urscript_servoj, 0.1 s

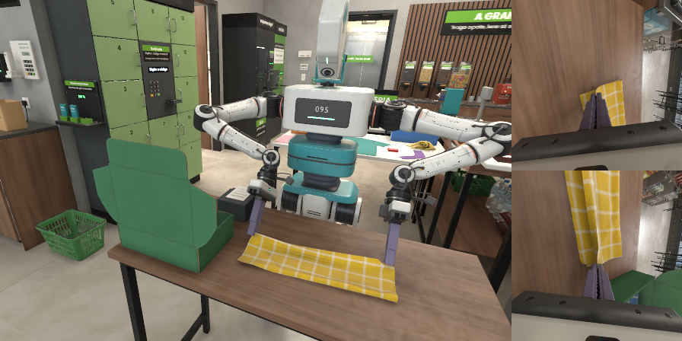R joints 86 34 -116 122 32 -74 -155, 477 -120 34, 60 1 -80, 79 -17 59, 2. L joints 79 74 -113 134 23 -59 -3, 435 295 33, 60 1 -80, 80 7 60, 2. Torso joints 402. Base. Camera 1186 205 558, -85 -38 -36, -42 91 2
servoj([1.4937, 0.5957, -2.0244, 2.1300, 0.5563, -1.2853, -2.7028]) # right
rq_move(250) # right
servoj([1.3772, 1.2977, -1.9740, 2.3302, 0.4076, -1.0240, -0.0453]) # left
rq_move(251) # left
set_torso([0.402])
set_base([0.000, 0.000, 0.0000])

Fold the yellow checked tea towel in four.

servoj([1.4899, 0.5926, -2.0325, 2.1335, 0.5492, -1.2885, -2.7045]) # right
rq_move(251) # right
servoj([1.3570, 1.3000, -1.9803, 2.3343, 0.3667, -1.0204, -0.0204]) # left
rq_move(253) # left
set_base([0.000, 0.000, 0.0002])
